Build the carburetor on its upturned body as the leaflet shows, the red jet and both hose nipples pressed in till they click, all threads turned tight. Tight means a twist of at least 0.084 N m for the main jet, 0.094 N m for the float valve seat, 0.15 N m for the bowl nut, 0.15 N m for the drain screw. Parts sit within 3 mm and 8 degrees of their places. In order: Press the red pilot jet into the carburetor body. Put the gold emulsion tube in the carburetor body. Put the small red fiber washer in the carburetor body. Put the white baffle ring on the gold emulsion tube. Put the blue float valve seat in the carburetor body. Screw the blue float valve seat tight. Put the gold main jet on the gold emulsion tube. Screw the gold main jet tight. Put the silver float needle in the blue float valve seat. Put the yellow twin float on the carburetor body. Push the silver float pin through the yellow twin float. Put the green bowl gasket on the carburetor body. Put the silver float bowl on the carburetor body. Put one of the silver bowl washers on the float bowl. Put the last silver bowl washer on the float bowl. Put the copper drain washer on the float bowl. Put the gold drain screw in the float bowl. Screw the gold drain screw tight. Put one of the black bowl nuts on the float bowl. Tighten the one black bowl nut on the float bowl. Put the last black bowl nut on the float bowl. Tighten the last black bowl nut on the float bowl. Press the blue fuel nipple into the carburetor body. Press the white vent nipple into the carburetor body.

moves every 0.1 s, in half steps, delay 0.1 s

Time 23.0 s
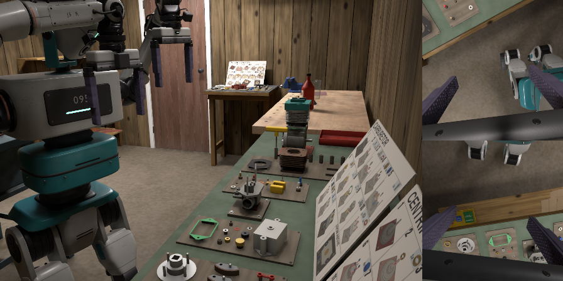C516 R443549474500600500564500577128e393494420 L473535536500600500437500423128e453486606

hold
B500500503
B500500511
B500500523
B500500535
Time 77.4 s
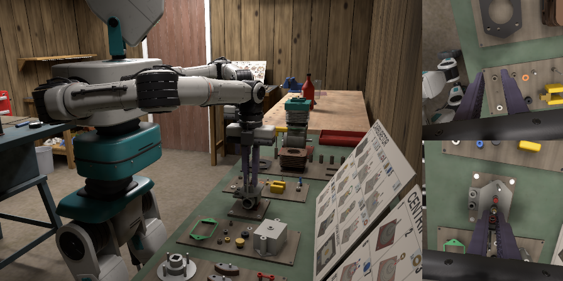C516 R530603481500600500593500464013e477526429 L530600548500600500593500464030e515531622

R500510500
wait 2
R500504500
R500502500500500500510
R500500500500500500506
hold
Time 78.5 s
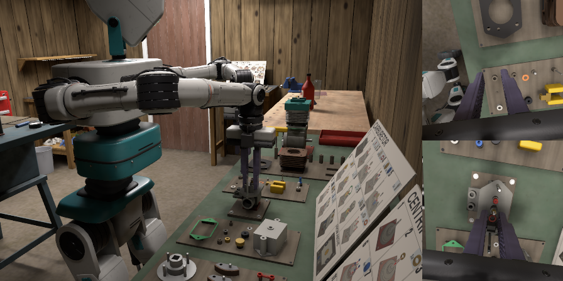C516 R530604481500600500593500464019e477526429 L530600548500600500593500464030e515531622

R500454500 L500500497
R499426499 L494502483
R491414492 L485506464500500500497
R469438466 L478510441
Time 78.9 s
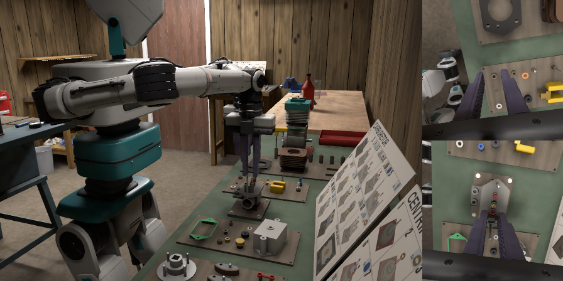C516 R529589481501600500593499464019e475519428 L529601545500600500593500464030e517531619

R442472440 L472510424
R428492424 L468510415
R427498423501500501503 L466514413500500500496
R426500424500500503500e428494427 L471528426
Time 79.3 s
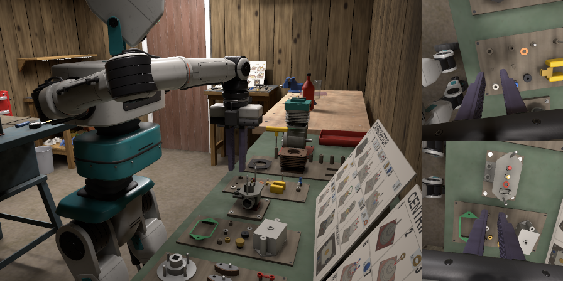C516 R515585466501600500593499464019e463517412 L522604527500600501593500464024e526531602

R426500424500500503504 L477540443e519514439
R426500424 L486542468e510514466
R424502423 L497534489e504514490
R426508424 L501520499e500506500
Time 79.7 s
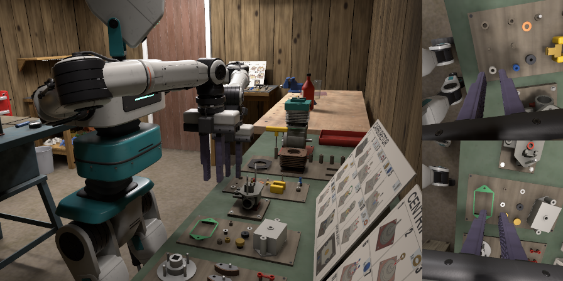C516 R500585449501600501593499464023e444517397 L519612519500600500593500464024e529534592

R430520429499500501504 L500510503
R446542444
R465564464500500503503
R483564484
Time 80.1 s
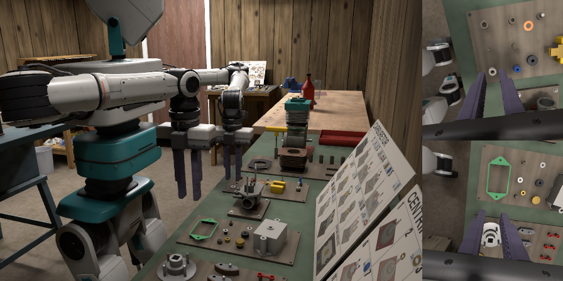C516 R488594437500600501593500464030e429523389 L519613519500600500593500464024e529534593

R496548496
R500524500
R500508500
R500500500
